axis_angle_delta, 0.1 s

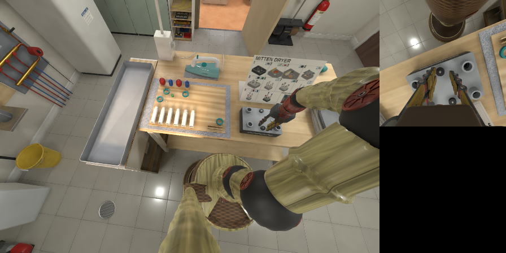R 356 -236 106, 1 0 -100, 38 92 0, 37. Base. Camera 32 192 797, 38 2 -92, 6 -100 0

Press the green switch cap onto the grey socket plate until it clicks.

position: 1.3 2.9 1.2; rotation: 0.00 0.02 1.00 7.1; gripper: 3.5
